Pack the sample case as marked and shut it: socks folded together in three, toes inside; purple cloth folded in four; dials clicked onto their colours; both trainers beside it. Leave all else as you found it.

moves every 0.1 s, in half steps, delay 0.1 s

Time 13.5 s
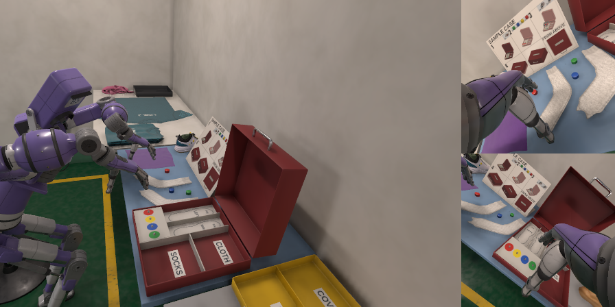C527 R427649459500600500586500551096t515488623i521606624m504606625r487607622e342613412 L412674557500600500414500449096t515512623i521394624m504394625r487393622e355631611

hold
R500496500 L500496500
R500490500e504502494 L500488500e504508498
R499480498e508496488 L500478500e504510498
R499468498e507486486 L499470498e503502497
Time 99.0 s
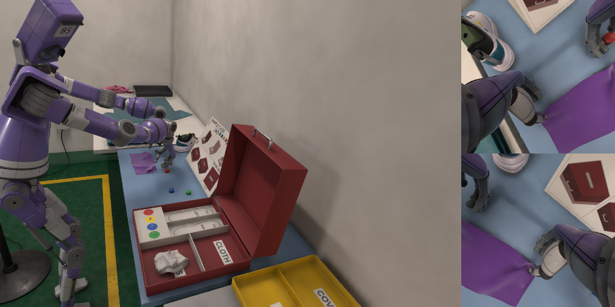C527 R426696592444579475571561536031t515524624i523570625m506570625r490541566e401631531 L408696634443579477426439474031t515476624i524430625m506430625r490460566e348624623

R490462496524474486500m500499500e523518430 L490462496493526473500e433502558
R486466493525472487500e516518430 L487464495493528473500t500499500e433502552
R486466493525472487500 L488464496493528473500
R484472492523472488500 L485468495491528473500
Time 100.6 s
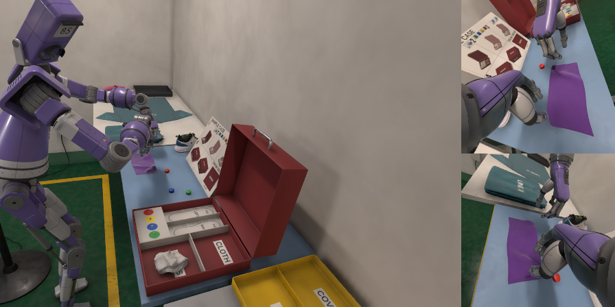C527 R406679585491599492510509599031t515524624i523570625m506569625r490541566e406639492 L400679630487599499422490561030t515476624i524431625m506430625r490460566e316626643

R463492485510464492500 L486490493498536486500
R463490485511464491500 L487490495498536486500
R466490486510466492500 L487490495498534486500
R479494491507478495500 L492494497499522492500
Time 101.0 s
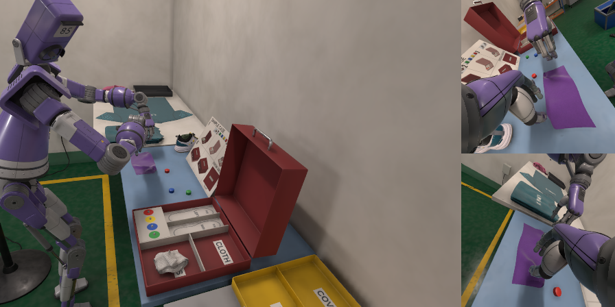C527 R398676581500600499481501598031t515524624i523570625m506569625r490541566e406638485 L397676629499600500442499582030t515476624i524431625m506430625r490460566e314626643

hold
hold
hold
R500500500
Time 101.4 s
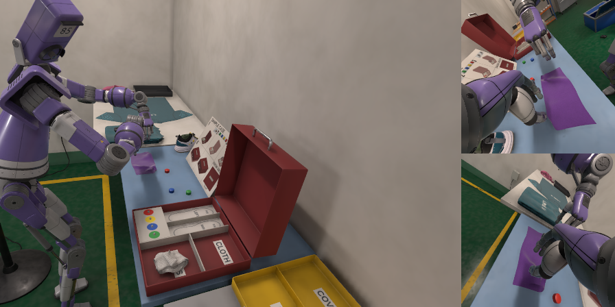C527 R397676581501600500477500597031t515524624i523570625m506569625r490541566e406638485 L397676628500600500445500584030t515476624i524431625m506430625r490460566e314626643

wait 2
R495516519500494500500t500494500i500506500m500507500 L511518480500504500500t500506500i500494500m500494500
R487536542500488500500t500493500 L522536460500508500500t500507500i500493500m500493500
R481554564500482500500 L534556440500514500500e542522472
R479562574500480500500t500498500 L539562434500516500500m500498500
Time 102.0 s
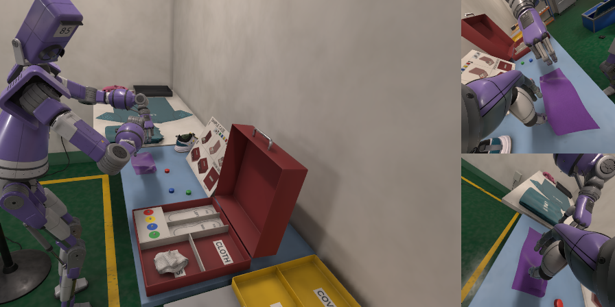C527 R395681587501600500472500596042t515518624i523575625m506575625r490541566e405641493 L400681623500600500448500586042t515481624i524425625m506424625r490460566e319629640

R477570575500480500500 L540570429500516500500
R480574562502482499500 L533574439500514500500
R488566538 L520566464
R496552512e487510516 L507552486
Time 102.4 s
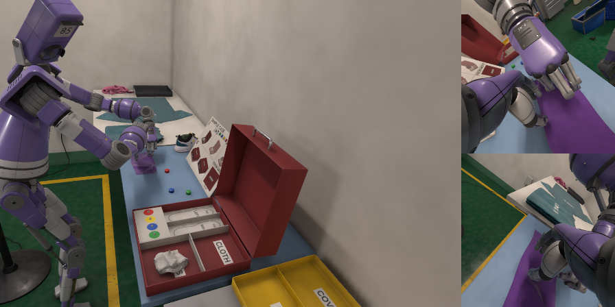C527 R391696601500600500459500591044t515517624i523576625m506576625r490541566e400645507 L408696610499600500458500591044t515482624i524424625m506423625r490460566e330635630

R498538501 L499538498
R500526500500500500500 L500528500
R500516500 L501514502
hold
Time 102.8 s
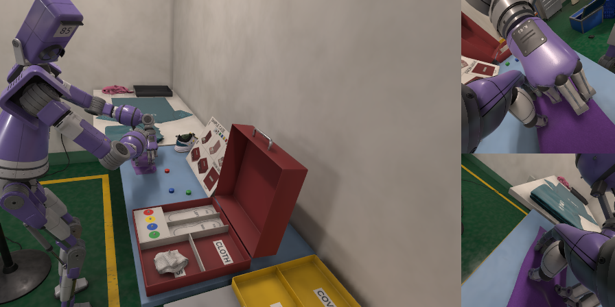C527 R391703602500600500459500591044t515517624i523576625m506576625r490541566e399646508 L408703609500600500458500591044t515482624i524424625m506424625r490460566e331637628

hold
hold
Rt500505500i500496500m500495500 Lt500495500i500505500m500505500
L500504500
Rt500505500i500496500m500495500 Lt500495500m500505500
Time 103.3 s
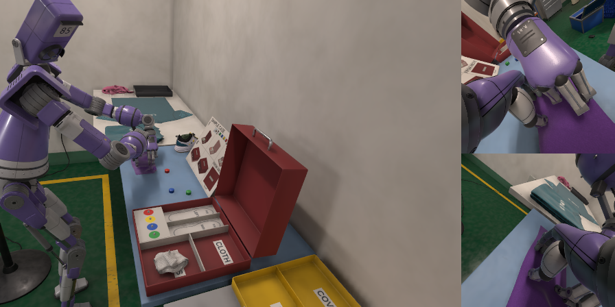C527 R391703602500600500459500591040t515519624i523574625m506574625r490541566e399646508 L408703609500600500458500591039t515480624i524426625m506426625r490460566e330637628

R499506498t500505500i500496500m500495500 L499506503t500496500i500505500m500505500
Ri500496500m500495500 Lm500505500
Rt500504500i500496500m500495500 Lt500496500i500505500m500505500
Rt500505500i500496500m500495500 Lt500496500i500505500m500505500
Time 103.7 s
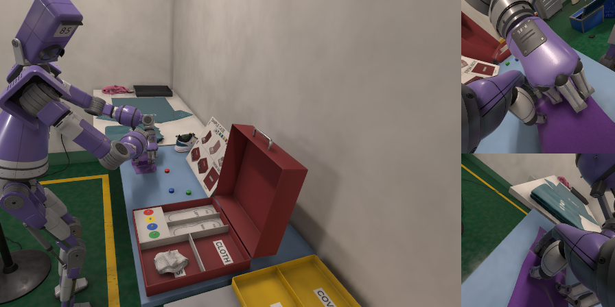C527 R390703602501600500459500591031t515522624i523569625m506567625r490541566e399646508 L408703609500600500458500591030t515477624i524431625m506432625r490460566e330637628

R502506499m500495500 Lt500496500i500505500m500505500
Rt500505500i500496500m500495500 L498504501t500495500i500505500m500505500
R502504499t500505500m500495500 Lt500495500i500505500m500505500
Rt500506500i500496500m500495500 Lt500495500i500505500m500505500
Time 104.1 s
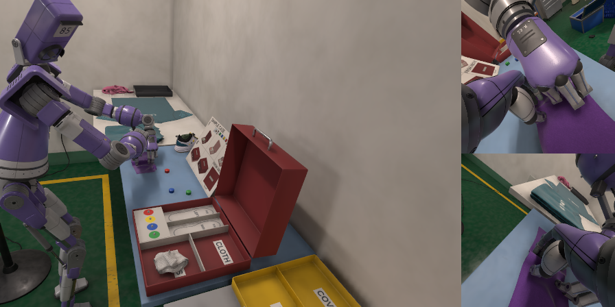C527 R391703602501600500459500591022t515526625i523564625m506561625r490541566e399646508 L408703609500600500458500591021t514473625i524436625m506438625r490460566e330637628

Rt500506500i500496501m500495500 L501506502t501495500i500505500m500505500
Rt500506500m500495500 Lt501494500i500505500m500505500
R499506498500500500500t501506500i500495500m500494500 Lt500494500i500506500m500505500
Rt501506500i500494500m500494500 L499504503t500493500i500506500m500506500
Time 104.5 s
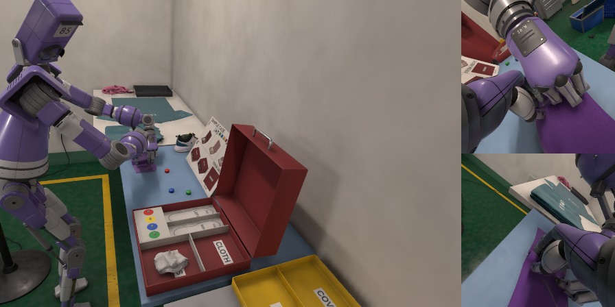C527 R391703602501600501459500591011t514532625i523560626m506556626r490541566e399646508 L408703609500600500458500591012t515469625i524442626m507443626r490460566e331637628

Ri500493499m500493499 Lt500492499i500506499m500506499
Rt501503499i500493500m500497499 Lt500492499i499507499m500506499
Ri500494500 Lt500492499i499506499m500506499
R501506497i500493499 L500506500t500497499i499506499
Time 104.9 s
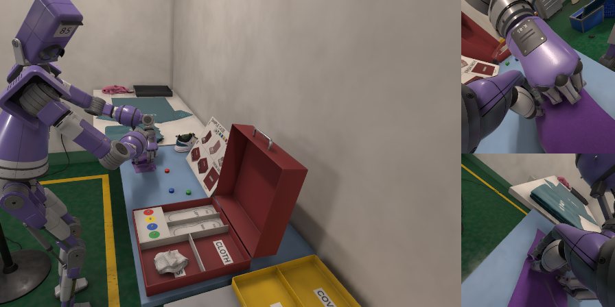C527 R390703602501600501459500591006t515532626i524554626m507553627r490541566e399646508 L408703609500600500458500591002t515465625i524447626m507448626r490460566e330637628

Rt501511497i499496498m499494497 Lt500491497m499504498
Rt502520494i498493496m499491495r500500497 L498506501t501482494i498508497m498508496r500500498
Rt503527491i497492496m499487494 Lt502474490i497511495m498511494r500500497
R501506497i498493496r500500497 Lt502472489i496511495r500500497
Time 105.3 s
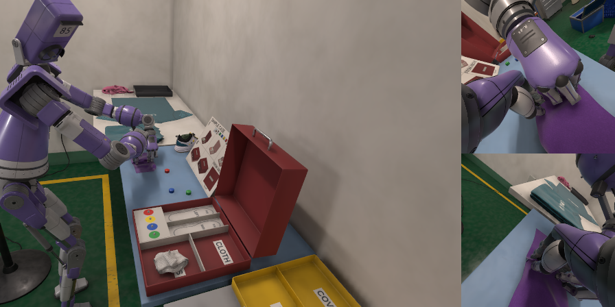C527 R391703602501600501459500591002t514533625i523548625m507552626r490541565e399646508 L408703609500600500458500591000t515465625i524450626m506450626r490460565e330637628

Ri498492496r500500497 Lm500512494r500500497
Rt503527490m496487494 L499504503m501511494r500500497
Rr500500497 L501504502r500500497
Rr500500497 Lt502476490r500500497
